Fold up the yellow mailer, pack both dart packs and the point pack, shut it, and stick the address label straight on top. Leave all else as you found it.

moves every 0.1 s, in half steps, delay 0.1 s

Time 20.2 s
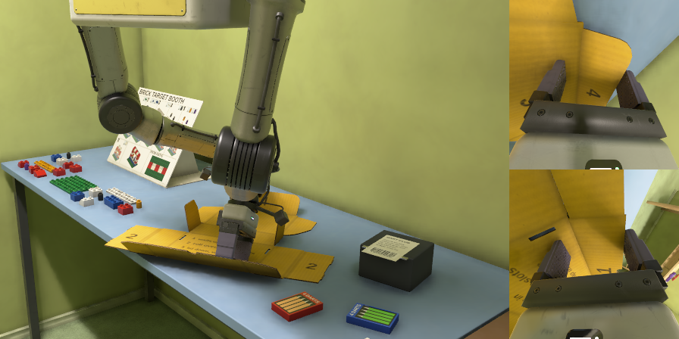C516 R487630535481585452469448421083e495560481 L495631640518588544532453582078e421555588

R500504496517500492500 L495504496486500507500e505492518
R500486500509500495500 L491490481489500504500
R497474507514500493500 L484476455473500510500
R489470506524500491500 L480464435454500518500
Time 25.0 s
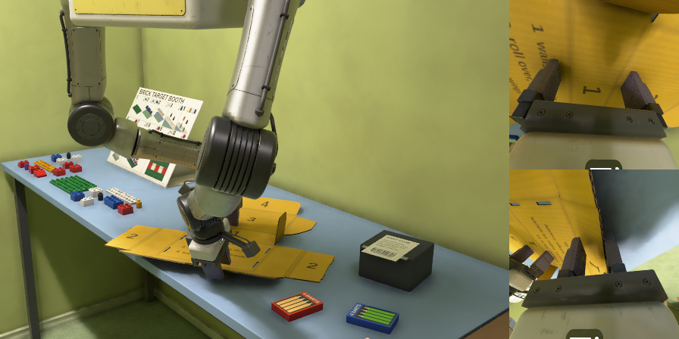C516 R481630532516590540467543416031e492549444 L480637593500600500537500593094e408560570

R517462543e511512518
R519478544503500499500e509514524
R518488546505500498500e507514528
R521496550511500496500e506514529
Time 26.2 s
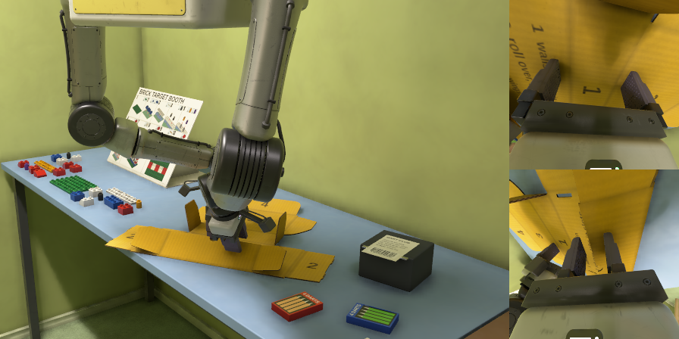C516 R489628554518587545468549419030e495556459 L480637593500600500537500593094e408560570

R496480485492500503500e504498486
R488468468492500503500e501490470
R484464455492502503500e493482459 L498514499
R479460442481502507500e488480459 L496496498
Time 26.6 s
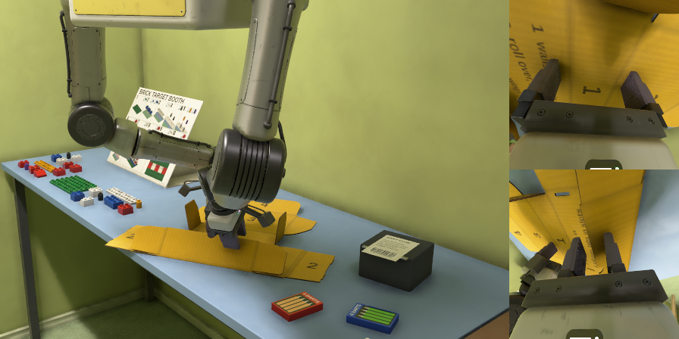C516 R488624550516590541467544416030e495555456 L480637593500600500537500593094e408560570

R475456435470500512496e488484468 L495472496500500500460
R476466442475498510500 L487440485501500498460
R484480455 L476420471500500500460
R496490465499502502500 L464422459
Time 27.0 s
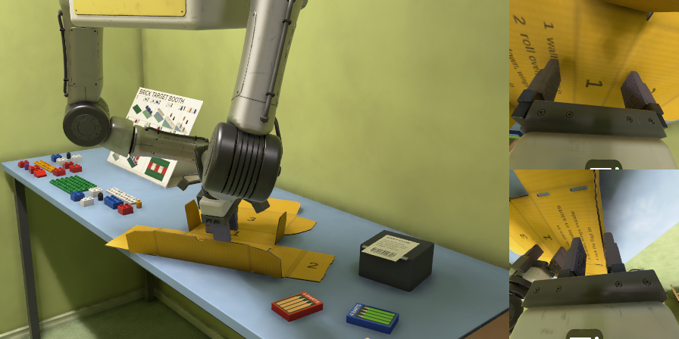C516 R483615537510596526465528411026e493551446 L478628591500600500537499593091e400559568

R513494473 L458432454500500500460
R522498477500504500500 L447450449500500500460e431484477
R524498478500504500500 L435468441500500500460e426480474
R527500480502504501500 L426480437499500502466e423476466
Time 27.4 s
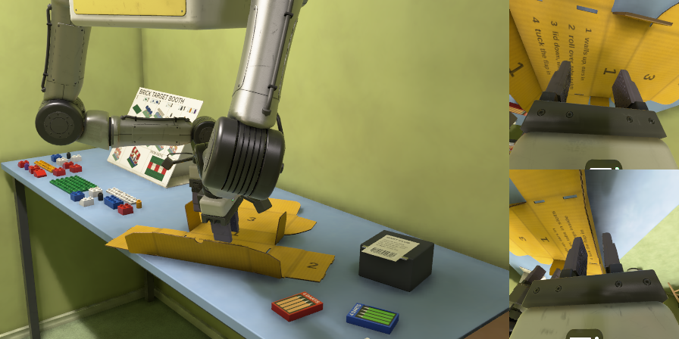C516 R485614532510596526463528411026e494549442 L470615582501600500537499593060e390557564

R533502482502504501500 L424486431e423472462
R538504485503504499500 L425490434503498499500e421466456
R542504486503506499500 L422494439509498495500e422460430
R542504486502506501500 L422504444517494492500e425450401
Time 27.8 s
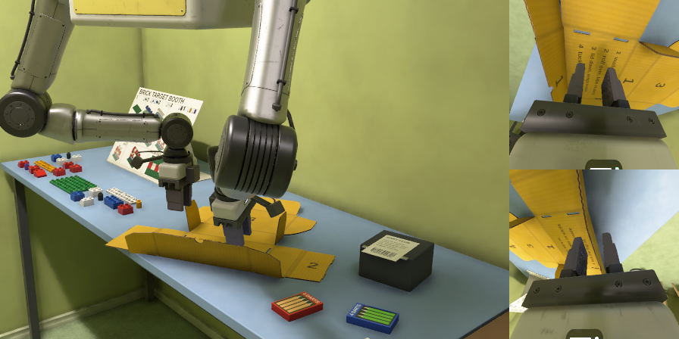C516 R493614527511596527460529413026e500547437 L451612566501600502536498593026e369549552

R543504485502506501500 L422514446525490490500e432438376
R542504486504504502500 L421520452533488487500e447426354
R539504487502504501500 L422522459535488486500e461422362
R526502492 L451514473523492489500e478448419
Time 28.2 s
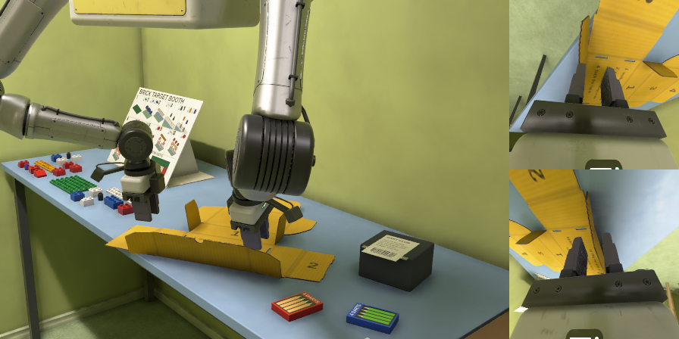C516 R503615524511595528456530415026e506545434 L434614555509597522528477593026e357534524

R509500500
hold
hold
hold
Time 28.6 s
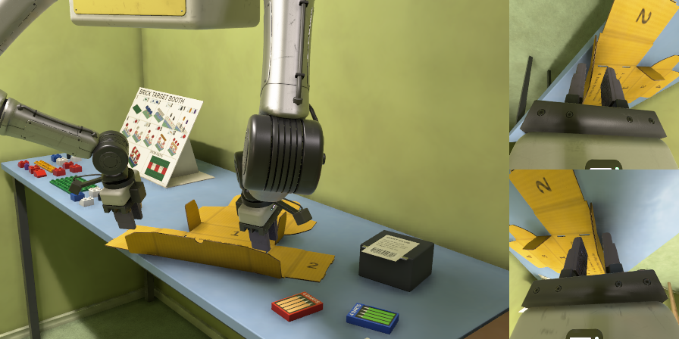C516 R505615524511595528456530416026e507545433 L430615553512595529525469592026e356532520

hold
R504518506503500499500 L504516506502502501500
R507538512504500500480 L508534511504502502480
R510550516e509516524 L510548516e533522487
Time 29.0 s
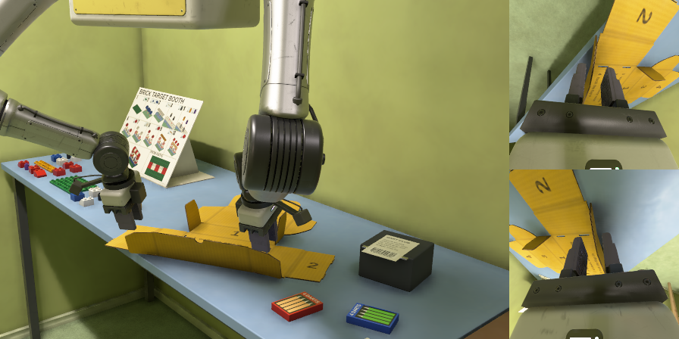C516 R505618524512595529456532416026e507546435 L431618554512595529526469591026e358534521

R508550517e511518529 L508550517502502501500e535524487
R508538517500490496500 L506540516503512504500
R507524519497474492500 L506524520503526508500
R508506526492444483500 L511506523505552518500
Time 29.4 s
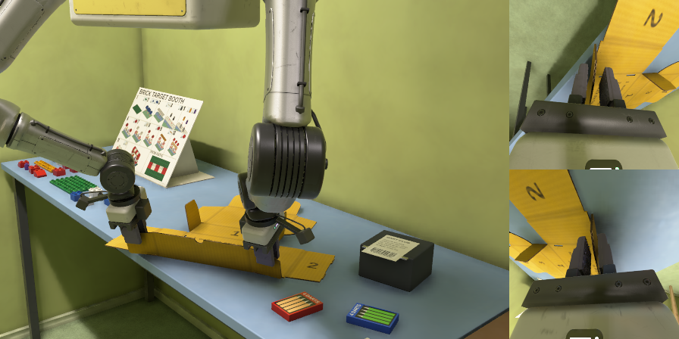C516 R507627528512594531461533414006e511550441 L433627557512594531532467589012e363538523

R506494534489416473500e585516540 L519494526508578526500e484520592
R500490538488402468500e592516549 L526490525511594529500e489522608
R491490538487400467500e582514556 L532490522512600532500e500522608
R483492536486398469500e572512563 L537492515512602532500e512522601
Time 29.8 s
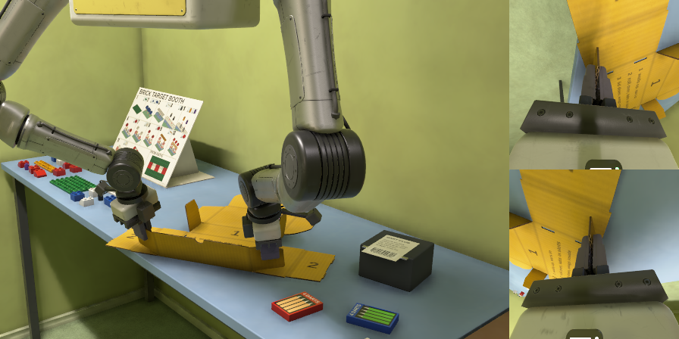C516 R507626535512594531525527407003e529553451 L437626563511595531581473552003e361543543

R478492534486400469500e560508566 L540492510512602532500e524522591
R472494527488402470500e549506565 L539494501512600532500e532520579
R467496522488402470500e543506564 L540496494512598532500e536520570
R466500517488404470500e534504564 L539500487510596531500e540520561
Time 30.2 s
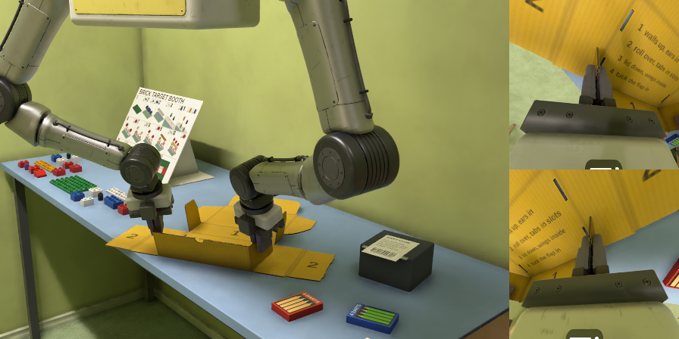C516 R503624542512595530581508442003e538555461 L444624564511595531599492488003e365546557

R461502513488406470500e528504564 L537502482511596529500e543518555
R460504506489406471500e522502561 L532504475511594529500e544516547
R460504497489408473500e518500557 L527506471511592529500e545516541
R462506491488414474500e514498551 L522506468510586527500e544512534
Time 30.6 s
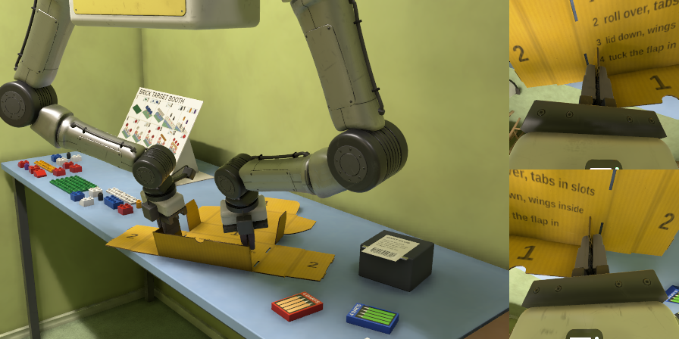C516 R494625544512594530596481519003e546555478 L452625560511595531558519421003e377551572

R468508489490424478500e510498544 L516506470509576524500e538510527
R477504492495454487500e504500529 L510504478504548515500
R490502498499488497500 L507502490499512502500
R504498506503530512500 L501498507494468489500
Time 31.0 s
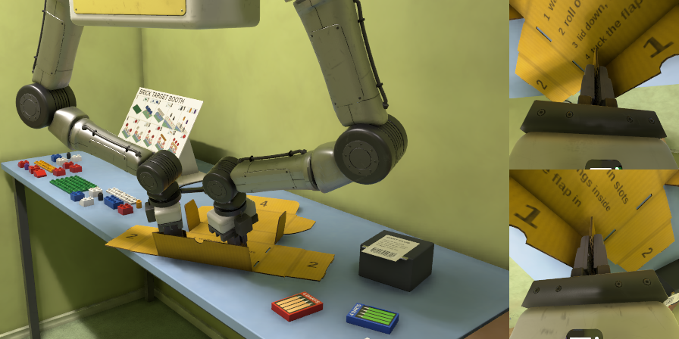C516 R490626542513594530575471559004e547555484 L454626556511594531515529406005e381552575

R518494513509568524518 L496494522490432478518
R532492513511590529500 L484492530489412471500e458488467
R537492506512596530500 L476492528488404468500e453484463
R538492498514598531500 L468494525487402467500e453482454
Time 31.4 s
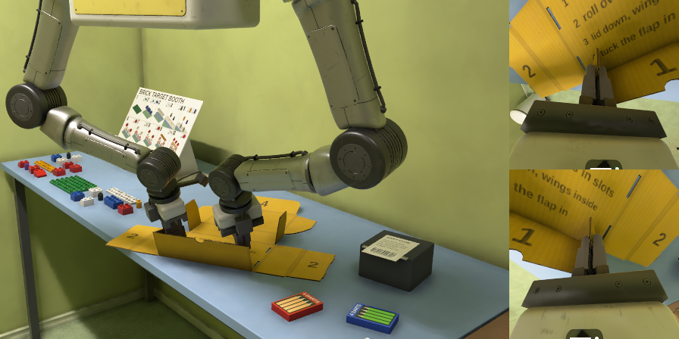C516 R495625544512595530598484512007e544555474 L452625561511595530563517424008e374550569

R536492488512594530500 L465492519488404468500e453480449
R531484481510580525500 L466482506490418473500
R521472479509562519518 L473470496493438481518
R508458477506536511500e497490459 L481458489496464489500
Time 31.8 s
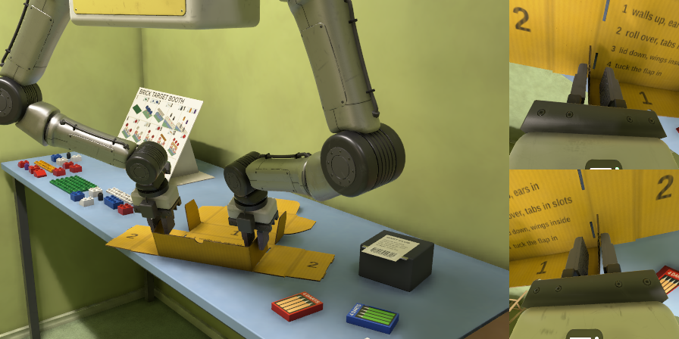C516 R502622541512595530587505450026e539554460 L445622564512595530598495479027e364546558

R499450479503514504500e506490472 L487450485500486496500
R496456485e506492483 L493456488
R502468492497498501520 L491468496497502501519
R536488508487488505500 L480488528487512505500
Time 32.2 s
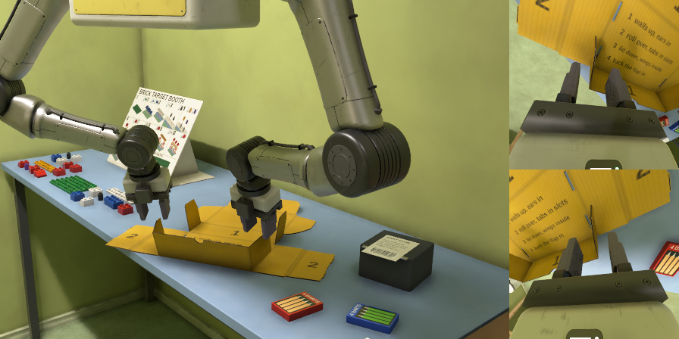C516 R502612537511595530580509441044e541552456 L442612561512595530599491490045e360542557

R570504524477478511500 L466504564477524507500
R589510533474472514500 L457512583472528509500e475456619
R587514525472472513500 L452514579472528509500
R583524517475476510500 L451524568474524508500
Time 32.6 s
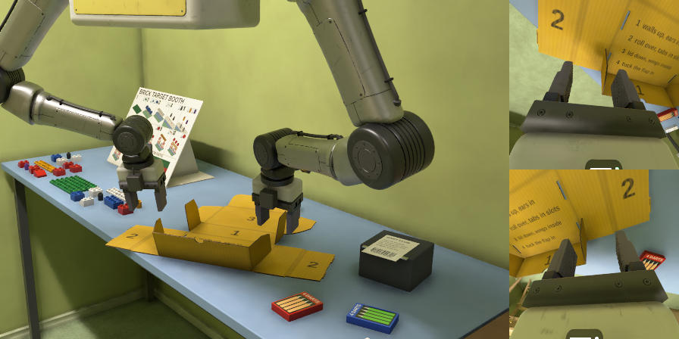C516 R517613542500599515588507453060e556548466 L434613574510599512597494475059e355534578

R575536509482482509500 L451538559480518506500
R566554496489488506500 L449554542488510503500
R556562489 L452560528495506502500
R531540490 L467540513
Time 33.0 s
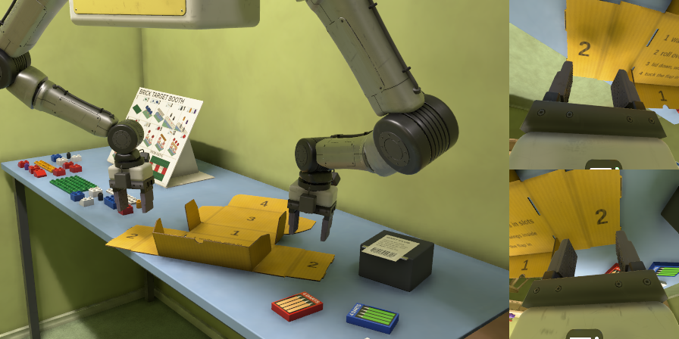C516 R532622543494600503593507464060e562546470 L424622585507600498593493464059e354529587

R511512494500500500500
hold
R500500500 L500500500
R499506502 L500506500
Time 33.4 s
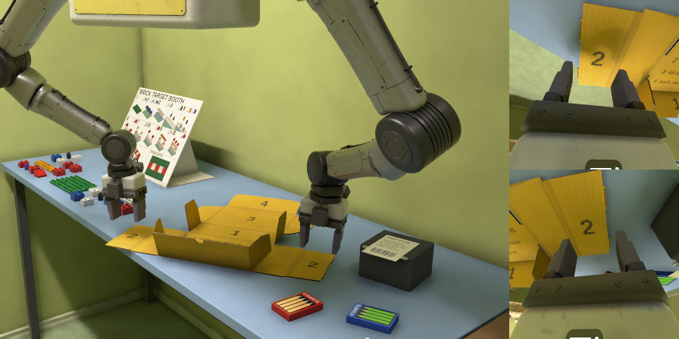C516 R535625542493600503593507464060e562545470 L421625586506600498593493464059e354529587

R497528505 L503528499500498500500
R494548508500498500500 L505548498
R495548506 L504548497
R498536504 L503536499
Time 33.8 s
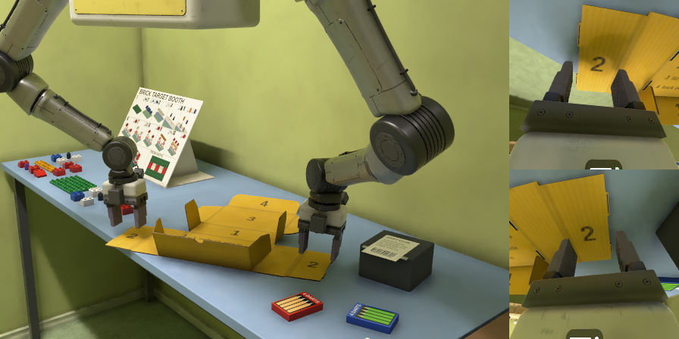C516 R534633543493600503593507464060e559548474 L422633586506600498593493464059e357534584

R497526501 L503524499
R496516500e498504510 L504516497
R492508503 L508508497
R487506505 L513506495
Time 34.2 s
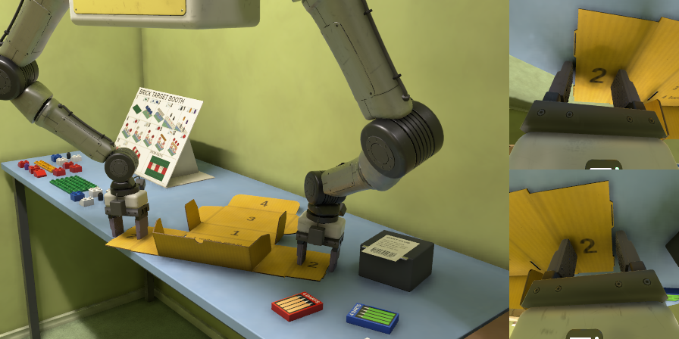C516 R534637543494600502593506464061e558549475 L422637586506600498593494464060e359536583

R480504506 L519504491
R476502509 L524502491
R484494506 L519494491
R484484506 L519482491
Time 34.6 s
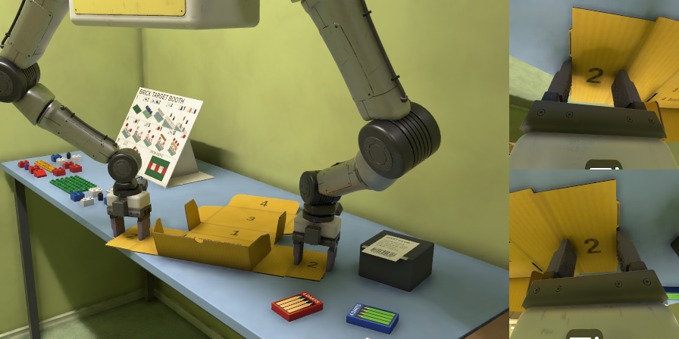C516 R533637544496600502593504464062e557550476 L423637586504600499593496464061e360537583

R481474507 L521474492
R477468507 L521470492
R473466510 L527466490e497492512
R471466511 L529464489
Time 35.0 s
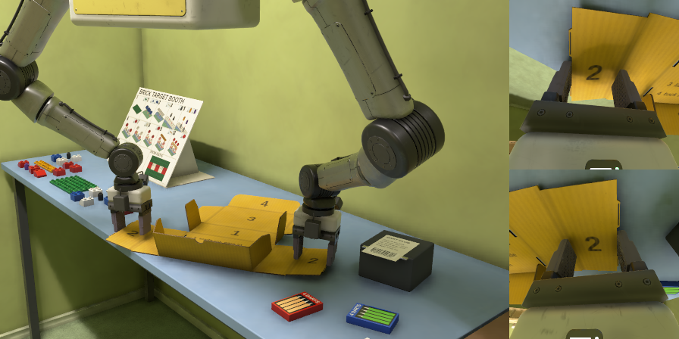C516 R532631544496600502593504464063e559549474 L424632585504600499593496464062e358535584

R465468513503500508500 L535466487497500492500
R463470514504500511500 L537470486496500489500
R463476514507500514500 L537476486494500484500
R465484513508500517500 L535484487493500481500
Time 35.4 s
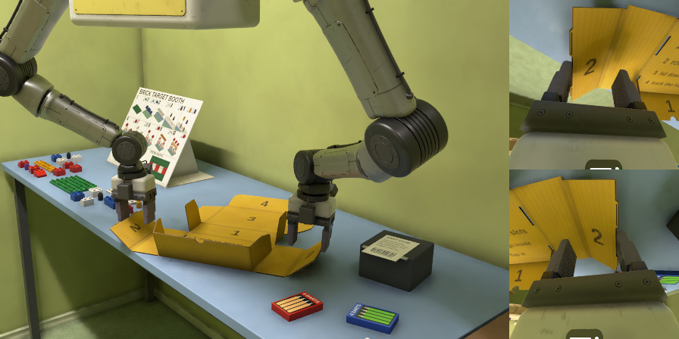C516 R528624546494600502593506464062e559548474 L428624584505600498593494464062e357533585

R473494510 L527492490
R485504504 L516504494
R504518497500498500500 L495518502500500500500
R522530490496498494500 L478528510502500505500
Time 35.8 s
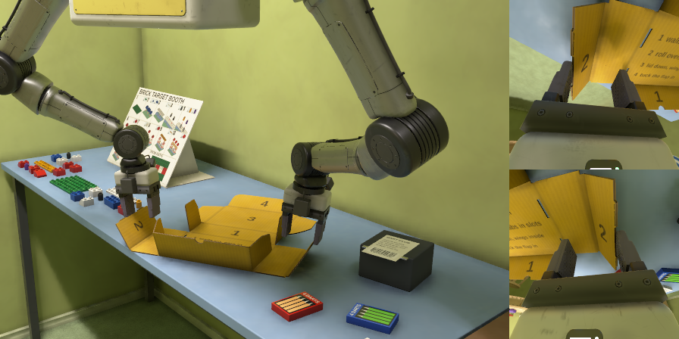C516 R526622547490599504593510464062e559548474 L430622583509600497593490465061e357533585

R535532487498500495500 L467530513501500503500
R537528486502500501500 L462528515
R528532487 L471534511
R512542493 L488542503
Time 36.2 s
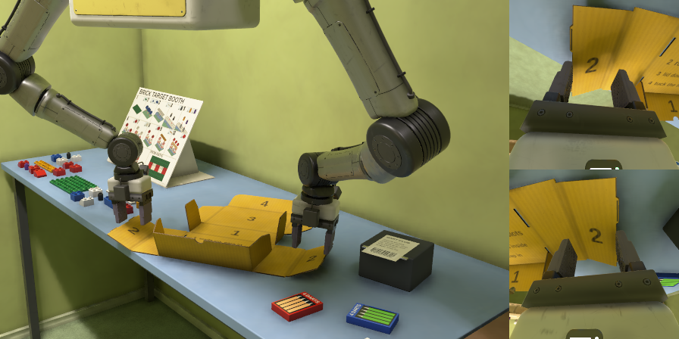C516 R533629544494600502593506464060e560548473 L423629586506600498593493464059e356532585

R498536499502500505500 L501536498499500497500
R491524505503500508500 L507522499498500495500
R486508507503500508500 L516508494497500492500
R481496509503500508500 L519498491495500491500
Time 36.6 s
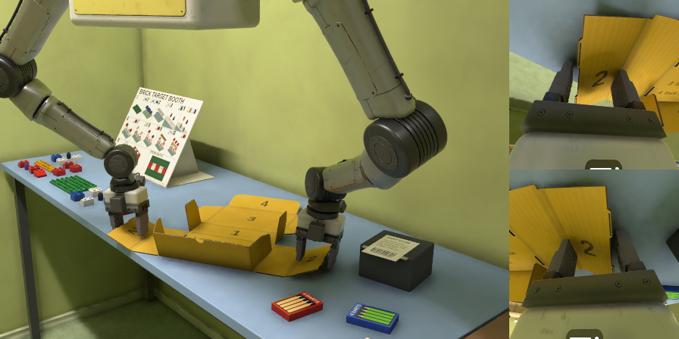C516 R533635544490599504593511464060e558549474 L424635586509599496593490465059e358535584

L513496495
R495498502 L507496499
L505498498501500498500
hold
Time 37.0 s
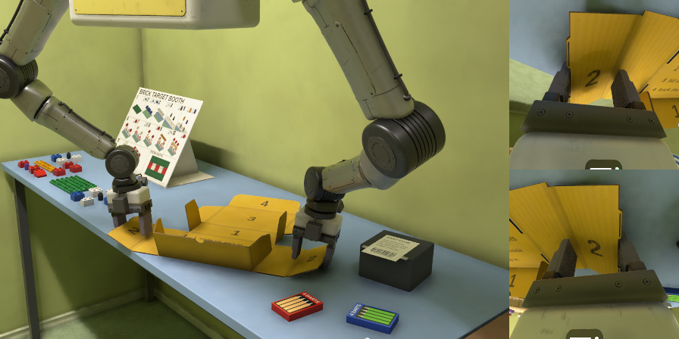C516 R531634545487599505593514465061e558549474 L425634585512599495593487465060e358535584

hold
R487486505501500503500 L513486495499500497500
R476470509502500505500e507494499 L521470492498500495500
R471458511505500509500 L527458490496500489500
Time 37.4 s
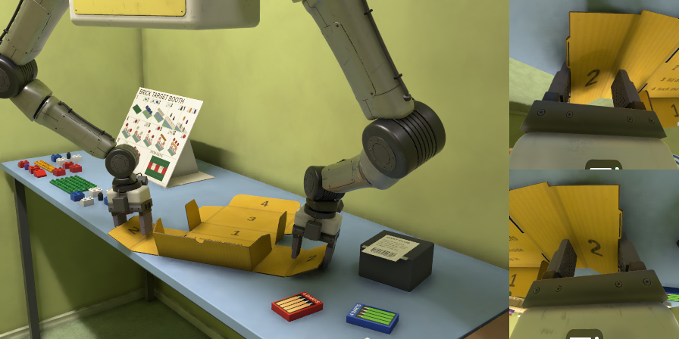C516 R530632545487599505592514464061e559548474 L426632584513599495593486465060e357534584

R471454511506500511500 L527452489495500487500
R471448511506500516500 L529446489493500486500
R468444512505500518500 L535446487494500484500
R460446514507500519500 L542446486493500481500
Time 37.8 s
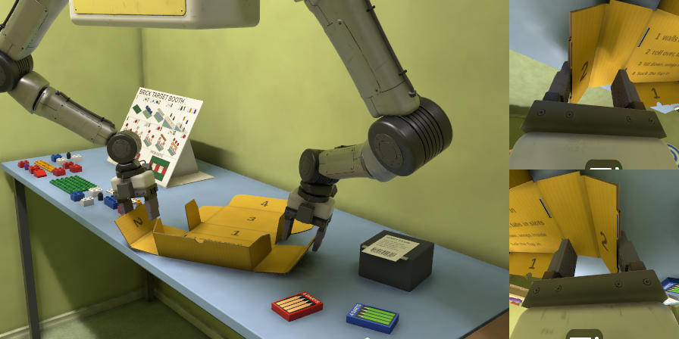C516 R524623547479597508591523465060e560547472 L432623582521597492591477465060e355531586

R454450518508500517500 L544450481492500483500e498492510
R446456521505500513500 L551456480495500487500e508506506
R442462524504500511500 L561462478496500489500
R436472523 L565472475
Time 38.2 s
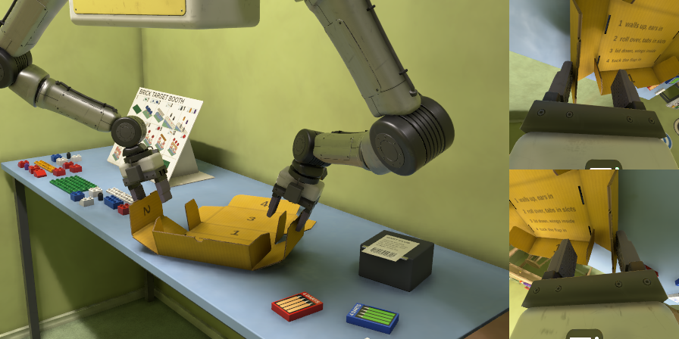C516 R515612551468594513587535466060e560547472 L441612579532594488588466467060e355530587

R431482525 L569482475
R427490528 L572490474
R431494525 L569494475
R449500518 L551498482
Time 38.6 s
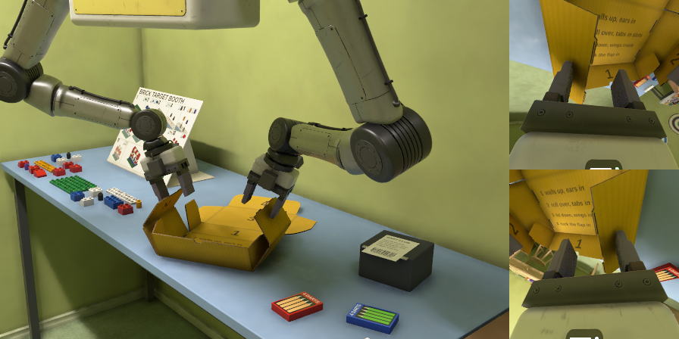C516 R498607557465593514587537467060e550554479 L458607572534593487587463467059e365541583

R479502508 L522502490
R524500491499500497500 L476502509501500503500
R562500476497500492500 L436500523504500506500
R581506469495500487500e550474477 L418506530505500513500
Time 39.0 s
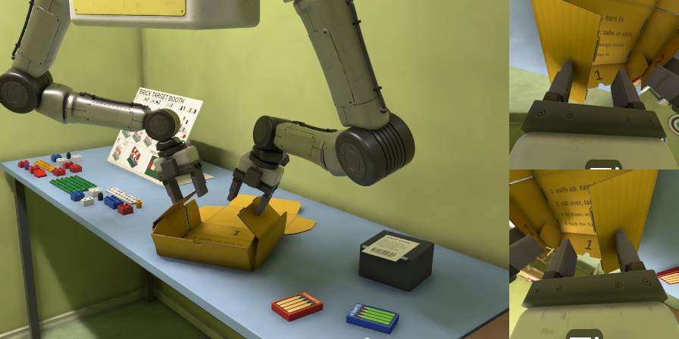C516 R496607558466593513587536467060e549554480 L460607571533593487587464467059e366542582

R585512469493500481500 L415512531507500519500
R588516468490500478500 L416516534510500522500
R581512469490500475500 L418512530510500525500e474464519
R563490474490500478500 L436490523509500524500
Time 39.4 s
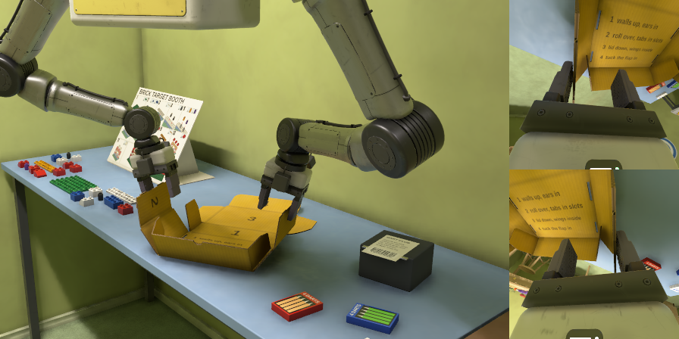C516 R516609550481598507591521465060e560547474 L440609579519598493591480465059e356531587

R538468489491500481520 L462468520507504519535
R488460516493500481500 L496466531508534515500
R443466542493498481500 L526474548509566513500
R416484556495500487500 L540484556507582510500
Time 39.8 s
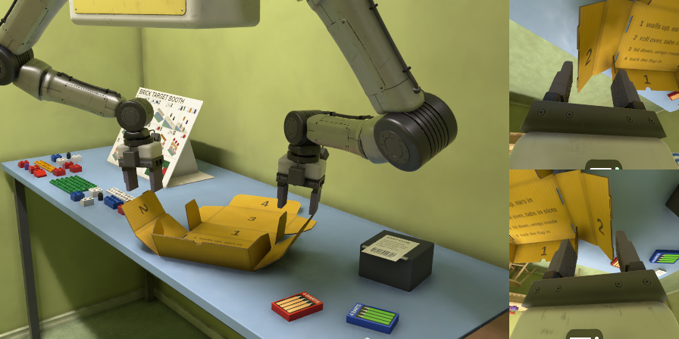C516 R519603550496600502593505464060e558549481 L435604585505600498586495449064e358529595

R412506552 L542492553504584506500
R412532541 L541504545501584503500
R422552534e438524548 L543516540497584501500
R434572524e445518538 L549528532491584500500
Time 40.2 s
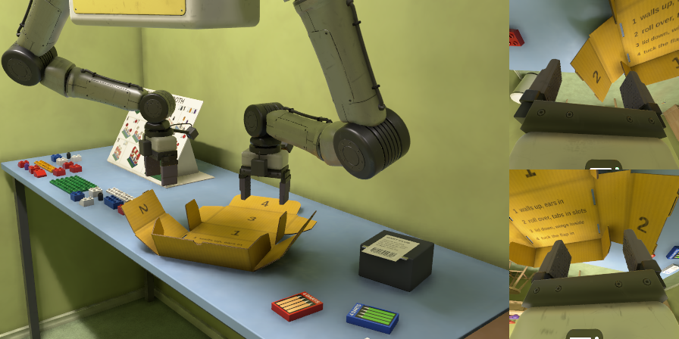C516 R501607561500600500593500464080e543556493 L444603596500600499539499408094e369530605

R448586517 L554538525485584500500
R460598510 L559546516480582500500
R473596505 L557548511478576501500
R488560501 L537530506485546500500
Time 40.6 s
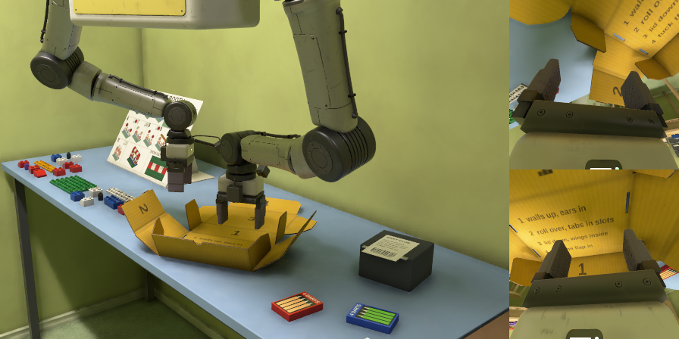C516 R490626564500600500593500464080e532559499 L455612601496599487478487403094e385534612

R497520501 L514510502496516500500
hold
hold
R503516499 L496524498
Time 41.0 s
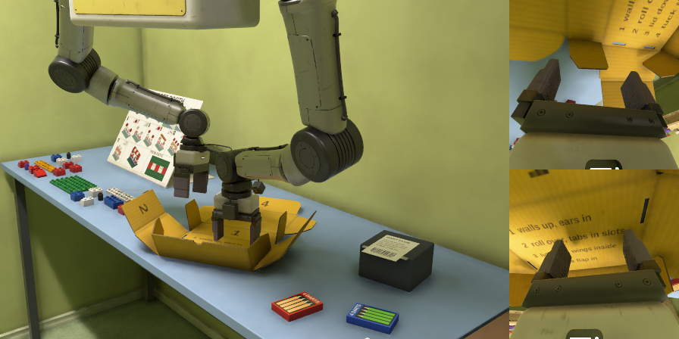C516 R489631565500600500593500464080e531559499 L459615602493598484465483408094e388535613

R504530497 L494546495500502500500
R502530496 L495550491
R500522500 L499540493501500498500
R499516502 L497528492
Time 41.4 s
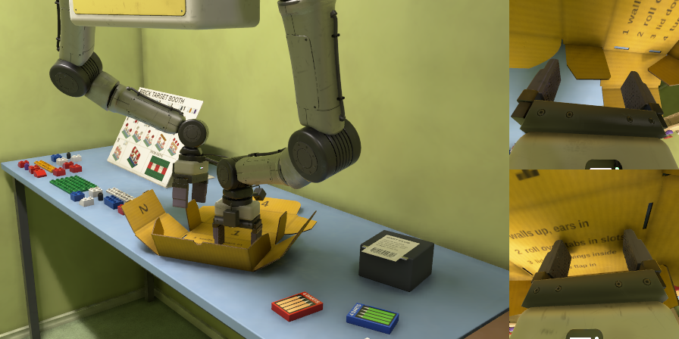C516 R490636564500600500593500464080e529559500 L458623600493598484464483408094e390538610

R500514500 L496516489
R500516500 L495508491
L493502490
L493492488
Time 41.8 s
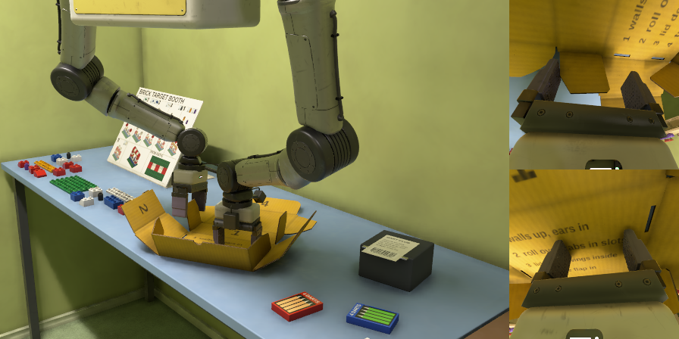C516 R489637564500600500593500464080e529559500 L458627599494599484465483408094e390539608

L490482484
L490476480
L488474474
L488476470
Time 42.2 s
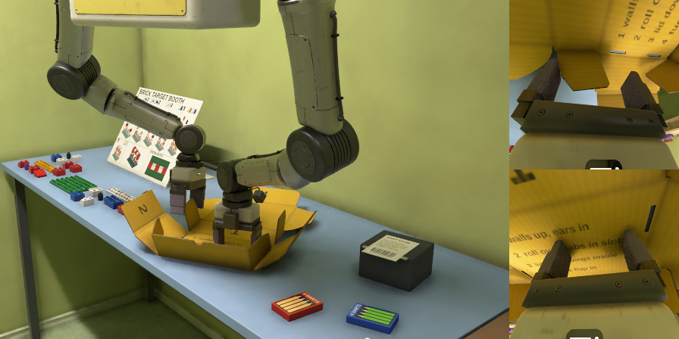C516 R489637564500600500593500464080e529559500 L457623596495599485465484408094e387538609

L487478465
L488480459
L491482458
L485486456
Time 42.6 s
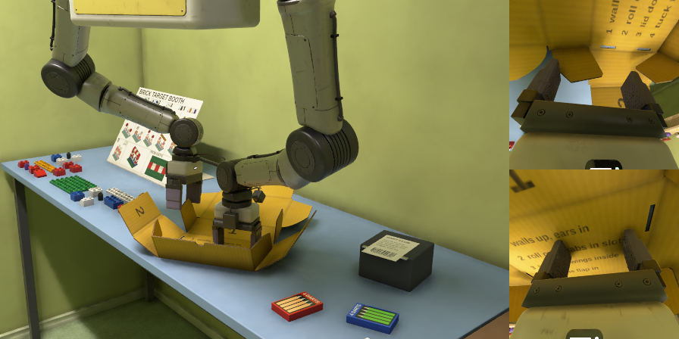C516 R489637564500600500593500464080e529559500 L455618590495599486465485408094e384537608

L484492453
L485498451
L484506449
L479516446497506501500
